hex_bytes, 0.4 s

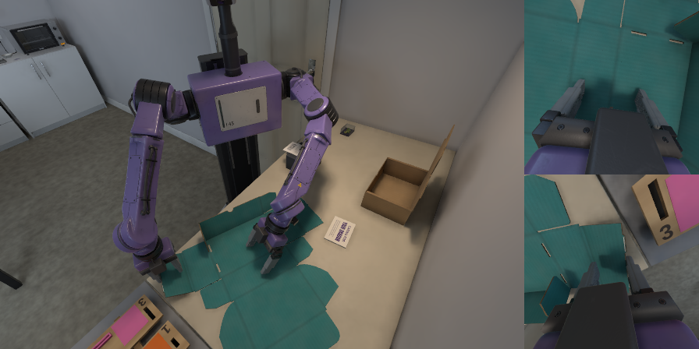R -314 682 338, 5 100 2, -88 6 -47, 50. L -53 705 392, -44 87 -23, -47 0 88, 94. Base. Camera 725, -4 68 74, 100 6 0

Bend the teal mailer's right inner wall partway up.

80266D7266447FB805E618008008008008008000008008007FF
